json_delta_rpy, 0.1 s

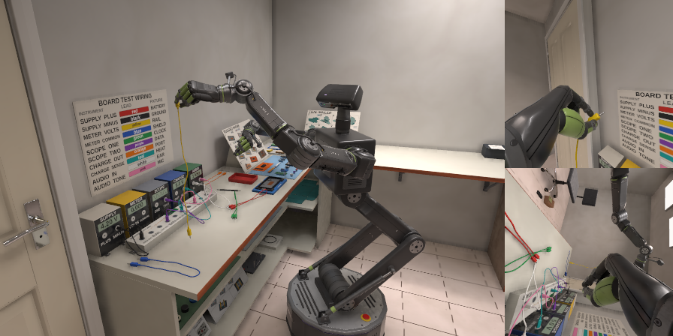R 481 -200 228, 78 39 -49, -37 92 15, 0, tips 14 39 123, 19 50 125, 6 44 68, -10 41 61, -22 40 55. L 707 183 534, 78 -31 -54, -62 -45 -64, 1, tips 16 -35 124, 17 -57 125, 7 -45 63, -10 -43 56, -22 -42 51. Base. Camera 630 1318 665, -14 -94 -32, -99 16 -2

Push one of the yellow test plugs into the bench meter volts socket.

{"left": {"position": {"x": 9.8, "y": -1.8, "z": -7.3}, "rotation": {"roll": 2.3, "pitch": -0.9, "yaw": -0.9}, "grip": 0.00}}
